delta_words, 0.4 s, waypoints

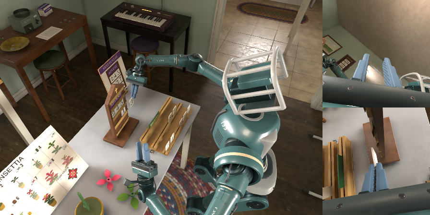R -163 954 987, -22 82 -53, -92 0 40, 3. L -79 807 547, -8 -78 62, 72 -48 -51, 30. Base. Camera 1893, 0 73 68, 100 0 0

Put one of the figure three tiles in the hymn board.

R left 8 away 1 close 3 L right 0
